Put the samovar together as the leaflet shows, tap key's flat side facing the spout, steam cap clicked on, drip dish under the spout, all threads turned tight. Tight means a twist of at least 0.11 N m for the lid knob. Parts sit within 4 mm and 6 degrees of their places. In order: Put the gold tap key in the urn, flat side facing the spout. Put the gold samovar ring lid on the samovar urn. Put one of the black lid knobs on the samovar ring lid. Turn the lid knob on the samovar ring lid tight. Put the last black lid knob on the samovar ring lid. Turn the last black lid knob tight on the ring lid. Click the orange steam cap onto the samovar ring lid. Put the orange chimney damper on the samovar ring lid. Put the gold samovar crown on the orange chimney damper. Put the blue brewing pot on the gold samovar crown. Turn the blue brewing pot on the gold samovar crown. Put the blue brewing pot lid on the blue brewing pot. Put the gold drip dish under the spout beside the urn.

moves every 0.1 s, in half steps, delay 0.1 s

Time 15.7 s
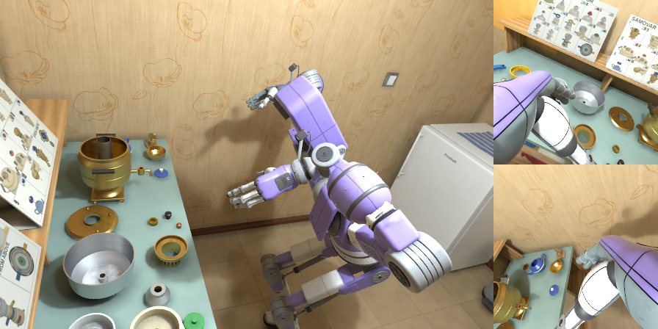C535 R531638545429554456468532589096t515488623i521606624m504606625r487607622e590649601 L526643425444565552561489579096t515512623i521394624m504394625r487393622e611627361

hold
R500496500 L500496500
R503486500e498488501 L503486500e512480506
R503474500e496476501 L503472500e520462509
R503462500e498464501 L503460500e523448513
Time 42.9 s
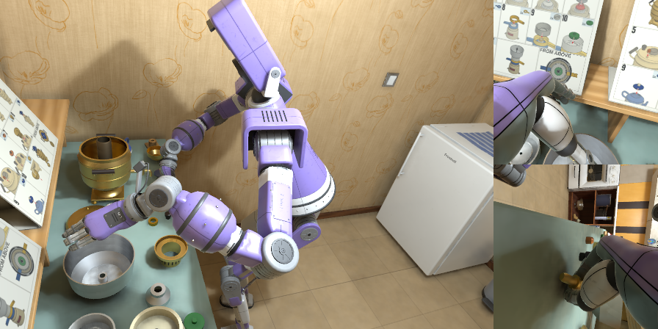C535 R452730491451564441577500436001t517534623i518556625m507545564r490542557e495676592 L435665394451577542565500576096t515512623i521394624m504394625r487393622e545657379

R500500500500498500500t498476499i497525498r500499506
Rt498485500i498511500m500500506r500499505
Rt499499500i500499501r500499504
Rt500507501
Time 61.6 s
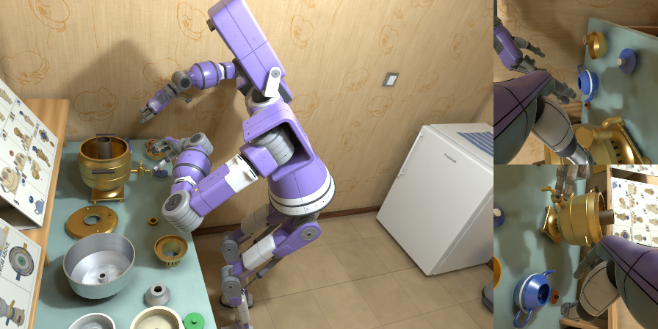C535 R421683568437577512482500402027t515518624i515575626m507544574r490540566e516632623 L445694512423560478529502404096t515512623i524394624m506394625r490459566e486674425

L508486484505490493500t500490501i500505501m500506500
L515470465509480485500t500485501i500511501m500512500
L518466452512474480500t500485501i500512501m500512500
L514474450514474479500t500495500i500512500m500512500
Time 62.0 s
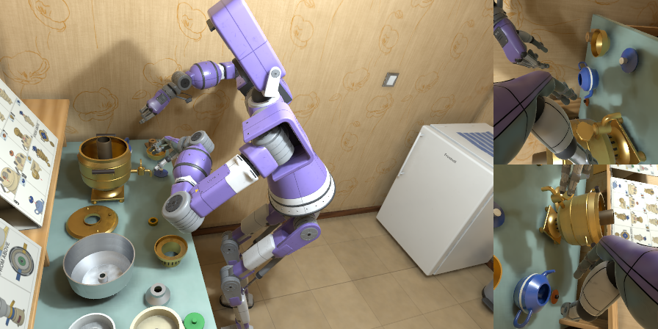C535 R421683568437577512482500402027t515518624i515575626m507544574r490540566e516632623 L447690507429565474537504407083t515501624i524403626m506403625r490459566e487674424

L507486448515472480500t500495500i500504500m500505500
L499500447516470482500i500504500m500505500
L490514449516470482500t500495500i500501500m500501500e522504470
L485524446518470483500t500489500i500505500m500505500r500500498e528502462
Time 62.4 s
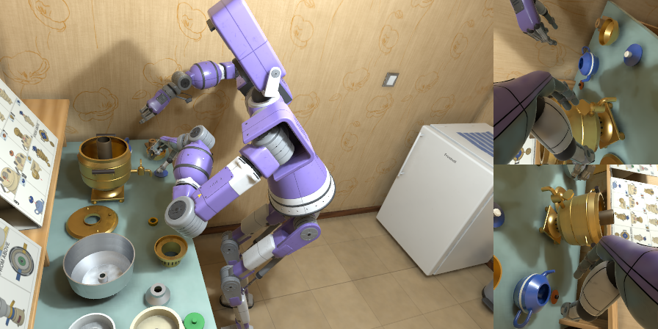C535 R421683568437577512482500402027t515518624i515575626m507544574r490540566e516632623 L449689496445578470556507417069t515494624i524410626m506411625r490459566e490675419

L481534444520472484500t500499500i500499500m500501500r501500500e536506456
L481542444522472485500t500503500i500501500r500500501e543508455
L481544444523474487500m500499500
L481546441523474487500t500503500
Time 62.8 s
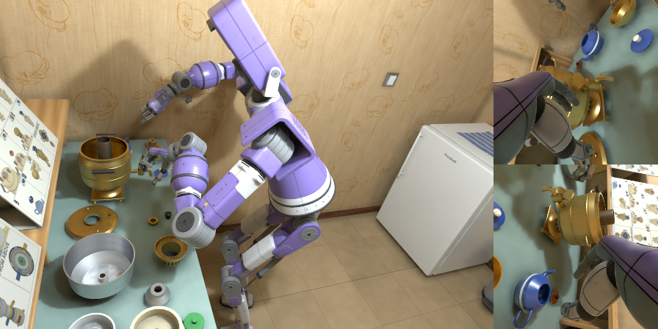C535 R421683568437577512482500402027t515518624i515575626m507544574r490540566e516632623 L445697485461588472572511432065t515492624i524412626m506413625r490460566e499676409

L480548439524474488500
L476548437526474487500
L470544440525474490500
L461542442527474492500
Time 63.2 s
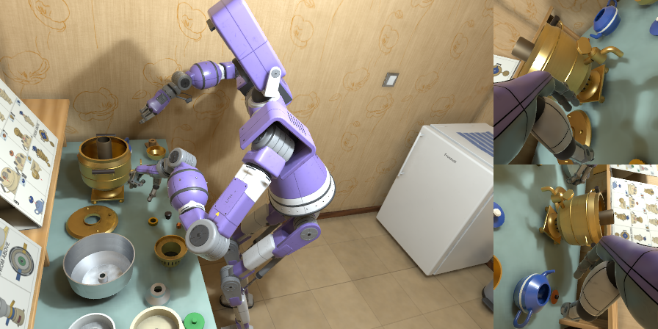C535 R421683568437577512482500402027t515518624i515575626m507544574r490540566e516632623 L441706473473595482585514448066t515494624i523413626m506413625r490459566e509676401

L449540443527474492500
L436534446525472493500
L426528452523472497500e492500503
L424524456520472499500
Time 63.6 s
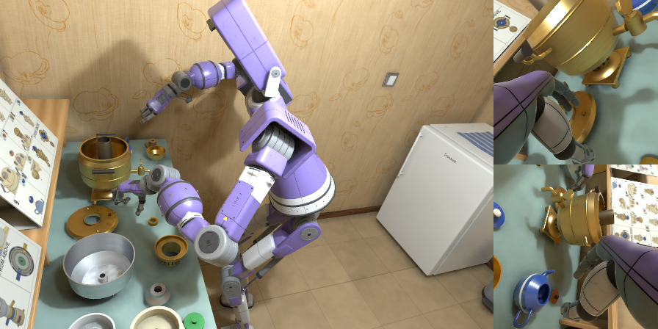C535 R421683568437577512482500402027t515518624i515575626m507544574r490540566e516632623 L430714462481598496594516469066t515494624i523413626m506413625r490459566e511676399

L438518467514480499500
L458510480510486500500
L478506489
hold
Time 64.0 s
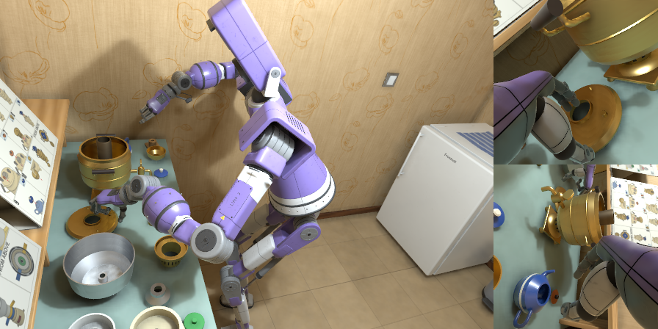C535 R421683568437577512482500402027t515518624i515575626m507544574r490540566e516632623 L420718456483598503597518483066t515494624i523413626m506413625r490459566e509676401

L500500500500500500500
hold
hold
L498520501
L496540501
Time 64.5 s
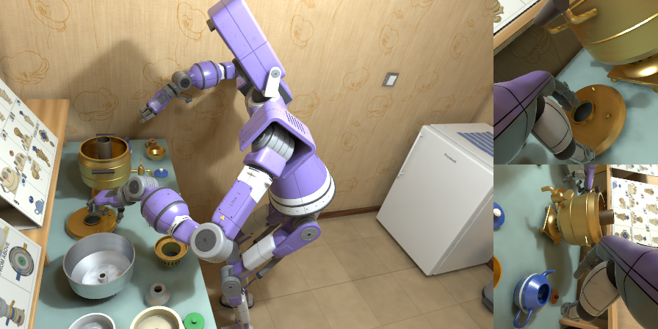C535 R421683568437577512482500402027t515518624i515575626m507544574r490540566e516632623 L419718456482598503597518484066t515494624i523413626m506413625r490459566e509676401

L497548502499500498500
L497536500
L500522500
hold
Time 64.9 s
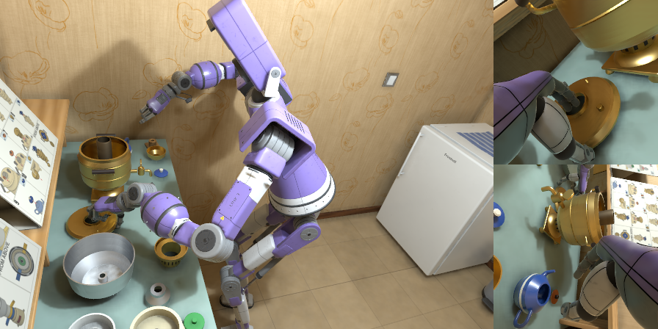C535 R421683568437577512482500402027t515518624i515575626m507544574r490540566e516632623 L418726456483599503597517484066t515494624i523413626m506413625r490459566e509679404

hold
hold
L500502500
L500504500
L500506500
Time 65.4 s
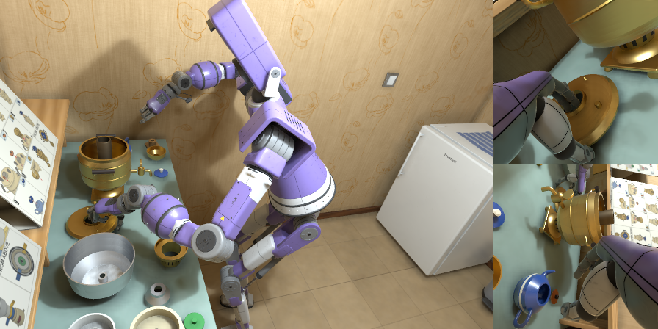C535 R421683568437577512482500402027t515518624i515575626m507544574r490540566e516632623 L418727456483599503597517484066t515494624i523413626m506413625r490459566e510679404

L500508500500502500500
L502508499
L500500500500500500500
L500500500
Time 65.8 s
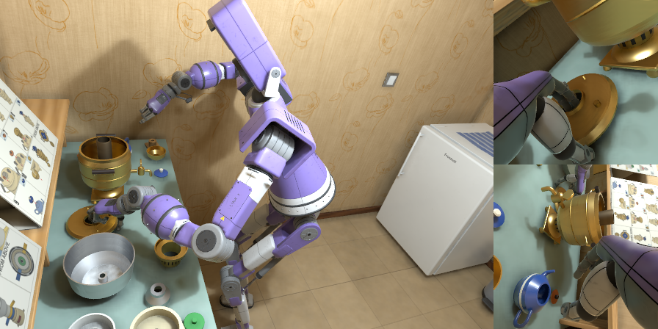C535 R421683568437576512482500402027t515518624i515575626m507544574r490540566e516632623 L418728456483599503597517483066t515494624i523413626m506413625r490459566e510679404

L500500500
hold
hold
hold
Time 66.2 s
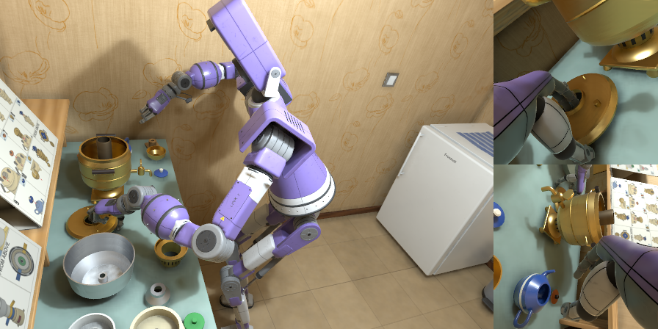C535 R421683568437577512482500402027t515518624i515575626m507544574r490540566e516632623 L418727456483598503597517483066t515494624i523413626m506413625r490459566e510680404

Lt500497500i500503500m500503500
Lt500495500i500504500m500505500
Li500504500m500505500
Lt500495500i500504500m500505500
Lt500501500i500504500m500501500
Li500505500
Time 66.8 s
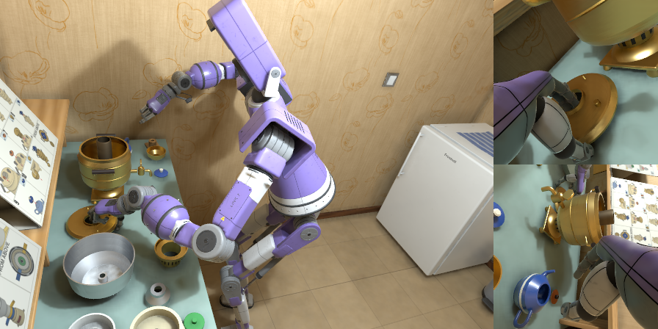C535 R421683568437577512482500402027t515518624i515575626m507544574r490540566e516632623 L418728456483598503597517483059t515491624i524418626m506417625r490459566e510680404

Lt500495500i500502500m500503500r500500499
Lt501485499i500504500m500506499r500500497
Lt501478497i499507499m500509498
Lt501478497i499508499m500509498r500500497
L500500500t501478497i499511499m499511498r500500497
hold
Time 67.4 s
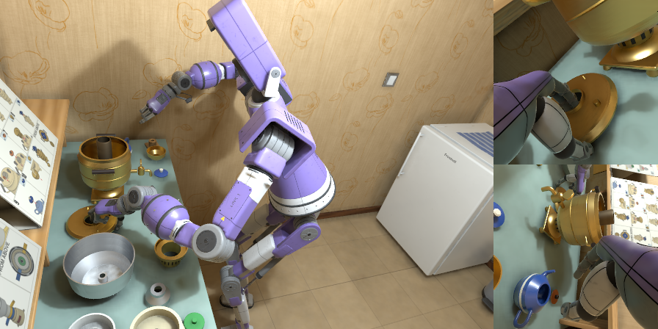C535 R421683568437577512482500402027t515518624i515575626m507544574r490540566e516632623 L418728456483599503597517483055t515488624i523419625m507418625r490459562e510680404

Li500511499r500500497
L500502500r500499497
hold
Lr500499497
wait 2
R501494479500494503500t500502500i500496500 L500478500r500499499
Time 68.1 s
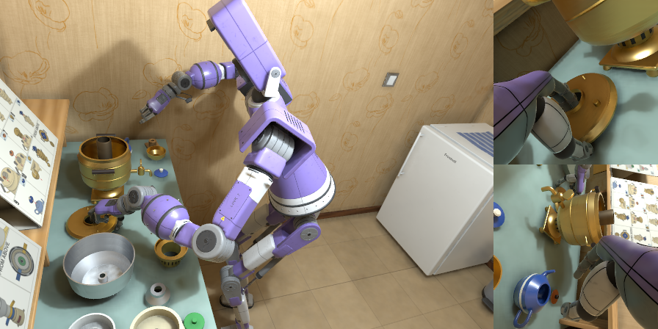C535 R421683568437577512482500402027t515518624i515575626m507544574r490540566e516632623 L418728456483599503597517483055t515488624i523419626m506418625r490458557e510680404

R502488455498486507500t500504500i500495500 L500452497
R502482429496480511500i500495500 L506424488501502502500
R504480415496476514500t500504500i500495500 L515410478
R506478405497472515500t500504500 L527402463502502499500
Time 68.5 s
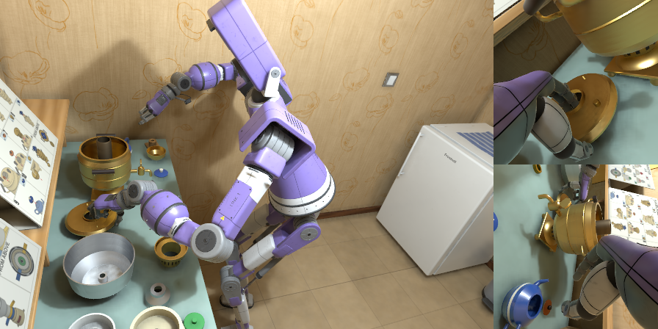C535 R421680557432573504492498400021t515521624i515570626m507544574r490540566e512636622 L419717454483599503597517483055t515488624i523419626m506419625r490457556e510675399

R510480403494470515500t500504500 L534402453
R511482404494470515500t500501500i500498500 L538404449502500496500e524434440
R512482403491472515500t500505499i500493498m500500499r500500499 L537400450502500496500
R511484402491472515500t500501500i500498500m499500500r500499500 L532394459501500494500
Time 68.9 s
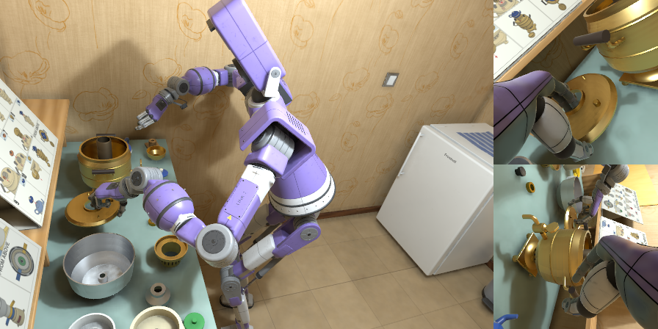C535 R423676537425565486513495401016t515525624i515567626m507544574r490540566e505643618 L426698445485599504597515482055t515488624i523419626m506419625r490457556e514662388

R511486402490470513500t500501500i500502500 L524388476502502493500
R512490409490470513500m500500501e457534468 L511386504504502492500
R510496423492476512500 L495394532505500491500
R508498443493482508500r500501500 L479406560504500489500
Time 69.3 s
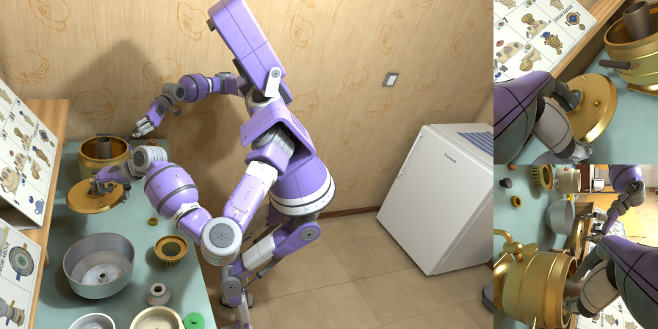C535 R425673517424556467534490406014t515526624i516567625m506544574r490540566e496650612 L431676442490599506598511482055t515488624i523419626m506419625r490457556e508654386

R506500459494488505500 L470418581503504490500
R502500480497494502500 L465432591503508490500
L468438595503510490500e406470572
L469446599503516490500
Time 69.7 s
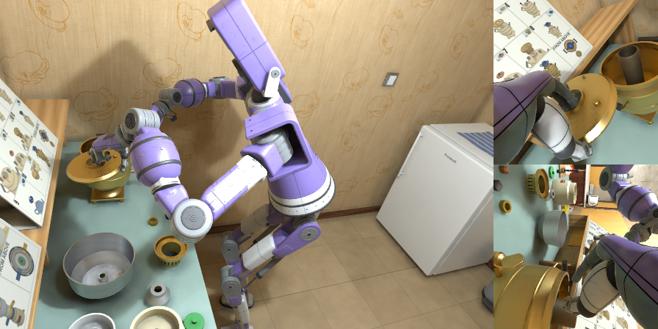C535 R426673509425553460541489409014t515526624i516567625m506544575r490540566e494653609 L425660459499600508598503479055t515488624i523419626m506419625r490457556e487650400

L470454603504522492500
L468474607503526490500
L465492607503526490500
L468518592502522493500
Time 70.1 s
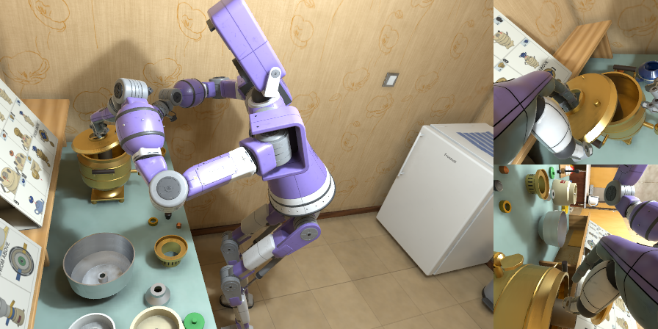C535 R426673509425553460541489409014t515526624i516567625m506544575r490541566e494653609 L419653480508599508593495464055t515488624i523419626m506419625r490457556e473644418

R500500500 L475534574502518496500
L486542540502510499500
L494538512
L499522498
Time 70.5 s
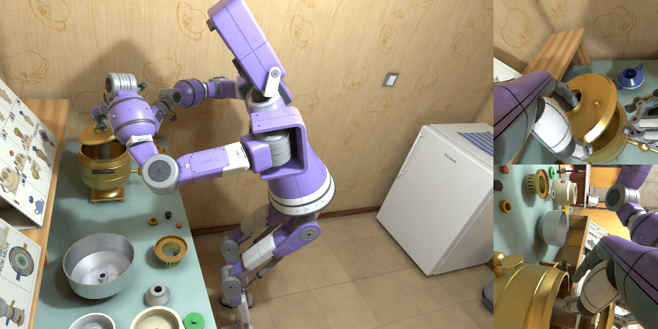C535 R426673509425553460541489409014t515526624i516567625m506544575r490541566e494653609 L415660493513599508588492454055t515488624i523419626m506419625r490457556e470647426

hold
hold
R500500500 L500500500
R496500498 L500504500
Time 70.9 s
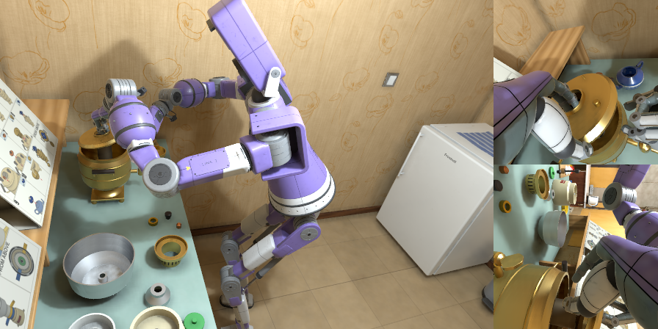C535 R426673509425553460541489409014t515526624i516567625m506544575r490541566e494653609 L414662493513599508588493454055t515488624i523419626m506419625r490457556e471648426

R492500496 L500508500502500499500
R491500495 L500510500
R491500495 L500510500
R491500495 L500510500
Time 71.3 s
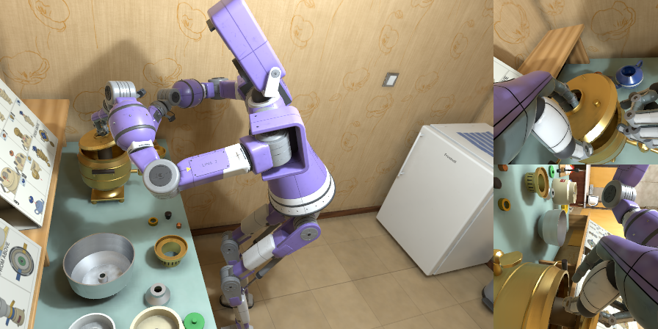C535 R424673508425553460541489409014t515526624i516567625m506544575r490541566e492654608 L414664493514599509588492454055t515488624i523419626m506419625r490457556e471649425

R491500495 L500510500
R491500495498498501500 L500510500
R489500496 L500510500501500502500
L500510500
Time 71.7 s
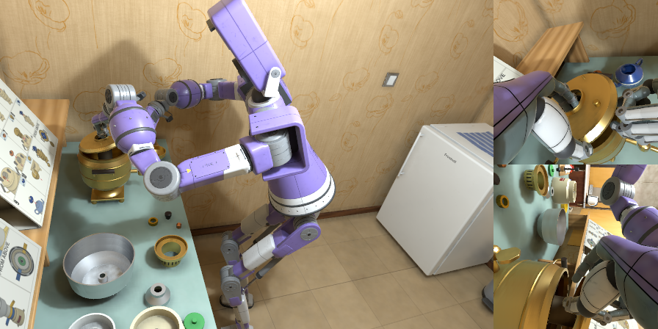C535 R422673507425552459542488410014t515526624i516567625m506544575r490541566e491655606 L414666493513599509588492454055t515488624i523419626m506419625r490457556e472650425

L502510499
hold
L500498500
hold
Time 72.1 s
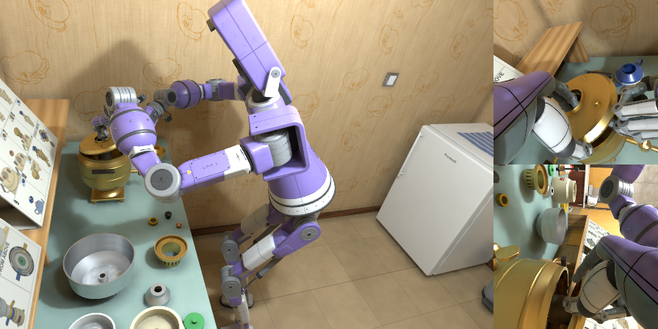C535 R422673507425552459542488410014t515526624i516567625m506544575r490541566e491655606 L414667493513599509588493454055t515488624i523419626m506419625r490457556e472651425

hold
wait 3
R500498500 Lt501483498i500509499m499509498
R500494500 L500500500t500493500i500503500m500503500
Lt500501500i500499500m500499500
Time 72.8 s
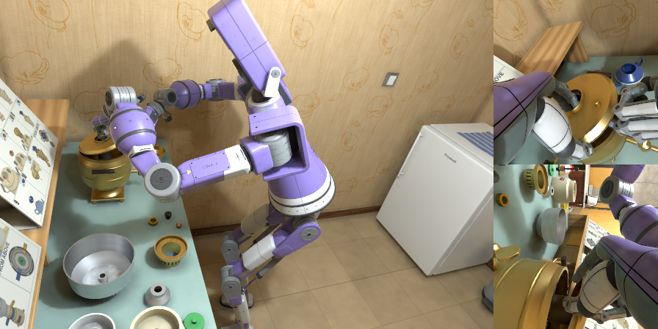C535 R422673507425552459542488410014t515526624i516567625m506544575r490541566e491654606 L414667493513599509588492454055t515488624i523419626m506419625r490457556e472651425

L502498499t500501500
L500484500t500501500i500498500m500498500
R500502500502500499500t499500500 L500470500t500502500i500498500m500498500
R503504500503500500500i499500500 L501460502t500504500i500496500m500495500r500500501
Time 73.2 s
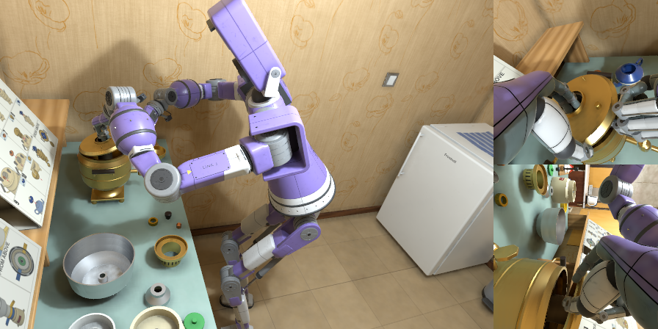C535 R422672507425552459542488410014t516526624i516567625m506544575r490541566e491654606 L414665493513599509588493454059t515490624i523417626m506417625r490457556e471649425

R506508501505500503500 L500462500r500502505
R507512502505500503500 L500464500r500501505
R505512503507500502500 L500468500r500501505
R505512503507500502500 L500480500r500501505
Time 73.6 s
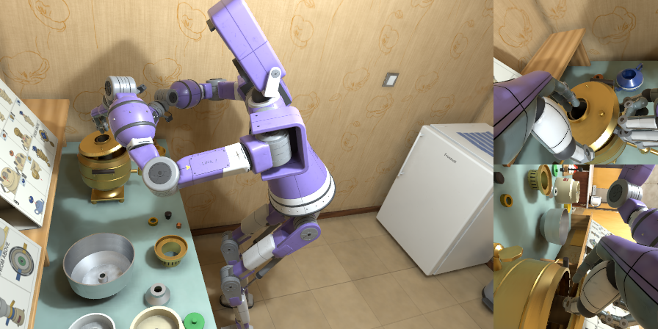C535 R423674507425553461542492409014t515526624i515567625m506544575r490541566e491654606 L415657493513599509588493454066t515494624i523413626m506413625r490459561e470645426

R507512502507500502500
R507512502504500502500 Lr500501503
R507510502504500502500 Li501500500
R505510503504500502500
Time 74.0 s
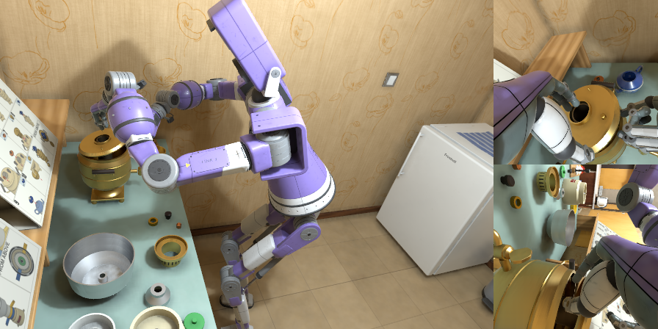C535 R424676508424553463542496409014t515526624i515567625m506544575r490541566e492654607 L415656493513599509588493454066t515494624i523413626m506413625r490460565e469645426

R507510502504500502500
R507510502504500502500
R508510504
R509508505
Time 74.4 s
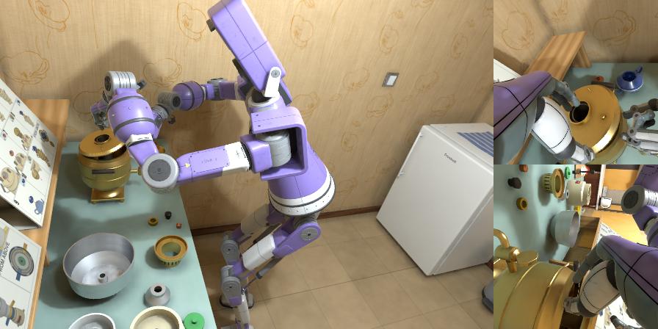C535 R425678508423553464542499409014t515526624i515567625m506544575r490541566e492654607 L415656493513599509588493454066t515494624i524413626m506413625r490460566e469645426

R512506506
hold
hold
hold
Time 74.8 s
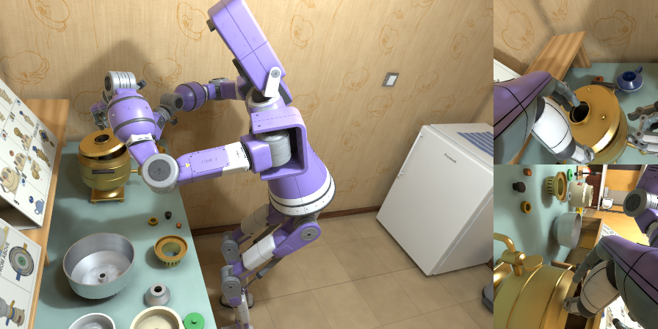C535 R427680509423553464542500409014t515526624i515567625m506544575r490541566e494654608 L415656493513599509588493454066t515494624i524413626m506413625r490460566e470645426

R496490498500502500500 L500514500500494500500
R495478497499502498500 L500528503500490500500
R492474496 L500536503499488498500
R489478496497502500500 L500534503500488500500
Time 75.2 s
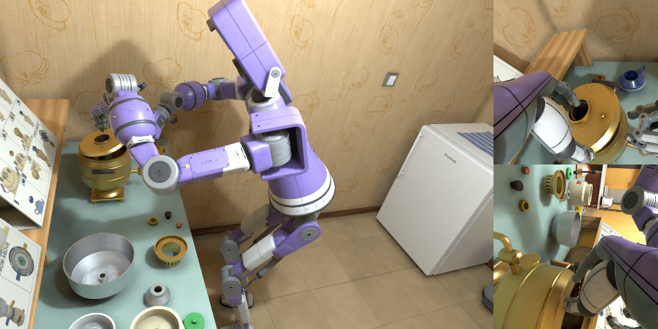C535 R426677509423553465541499409014t515526624i515567625m506544575r490541566e493653608 L414659493513599510590493458066t515494624i524413626m506412625r490460566e470647426

R486488496 L500530503500490500500
R488494494 L500524503500494500500
R488498494 L500518500
R488500494 L500514500
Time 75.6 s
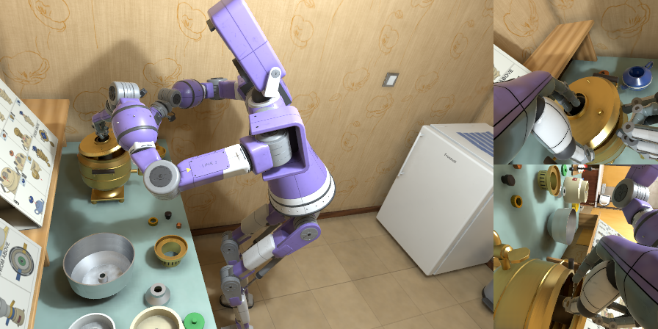C535 R424674508423553465540498408014t515526624i515567625m506544575r490541566e491654606 L414665494512599511593492464066t515494624i524413626m506412625r490460566e471651426

R487502493 L500514500
R488502494 L500514500
R493500498
hold
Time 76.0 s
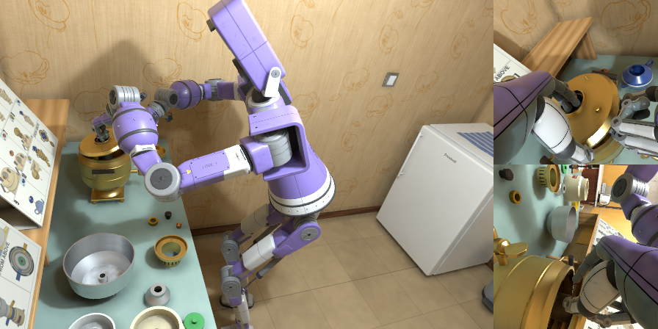C535 R421675507423553465540498408014t515526624i515567625m506544575r490541566e489654605 L414668494512599510593492464066t515494624i524413626m506412625r490460566e472652426

hold
L500500500
hold
L503500500
L504500502
L504500502
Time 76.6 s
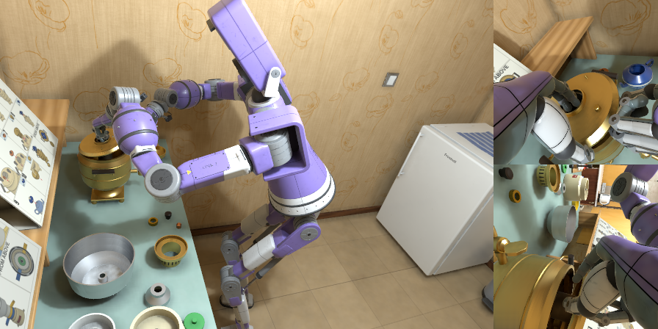C535 R421674507423553465540498408014t515526624i515567625m506544575r490541566e489654605 L415668494512599510593492463066t515494624i524413626m506412625r490460566e472652426

L504500502
L506500501
L506500501
hold
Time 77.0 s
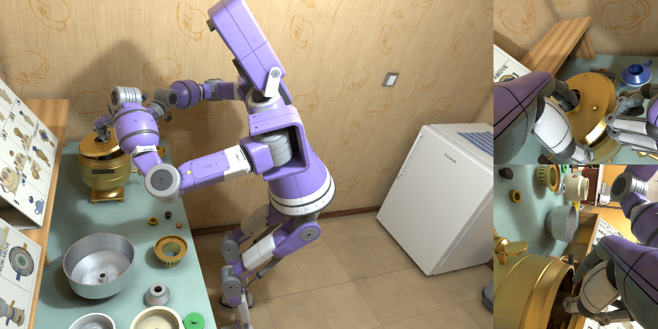C535 R421674507423553465540498408014t515526624i515567625m506544575r490541566e489654605 L416668494512599510593492464067t515494624i524413626m506412625r490460566e472652426

hold
hold
R503502500
R507504502
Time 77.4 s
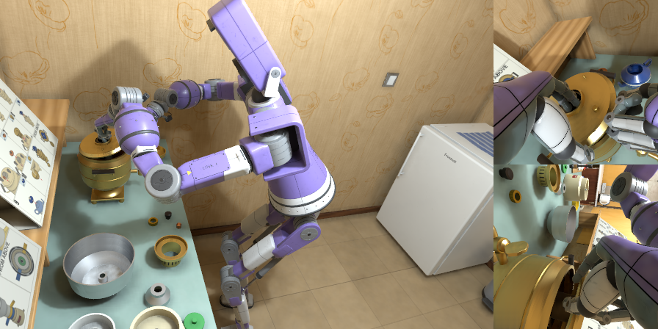C535 R421675507423553465540498408014t515526624i515567625m506544575r490541566e490654605 L416668494512599510593492464067t515494624i524413626m506412625r490460566e472652426

R508504504502500499500
R508504504 L500498500
R508506501 L500484500
R508508501501498502500 L499470498
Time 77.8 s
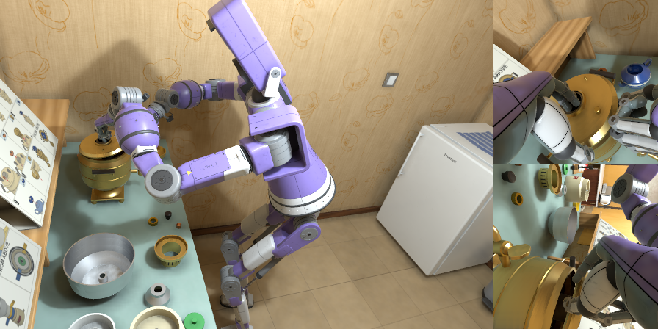C535 R423676508423553465540499408014t515526624i515567625m506544575r490541566e491654606 L416668494512599510593492464067t515494624i524413626m506412625r490460566e472652426

R508506504 L497462500
R507506505 L498462501
R505506503 L500464500
R504508502 L500468500
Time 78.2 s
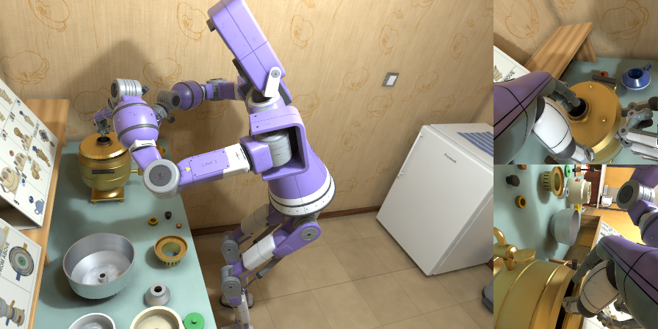C535 R424677508423553465541499409014t515526624i515567625m506544575r490541566e492654607 L416660494512599510593492464067t515494624i524413626m506412625r490460566e470648427

R506508501 L499480498
R507508502
R511506504
R512506506
